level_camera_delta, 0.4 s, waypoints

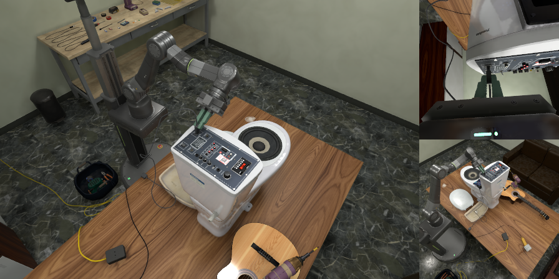R -36 689 649, -51 56 -65, 77 -3 -64, 10. Camera 1351, 1 77 64, 100 -1 0

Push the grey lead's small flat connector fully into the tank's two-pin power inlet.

R500504498505500500490
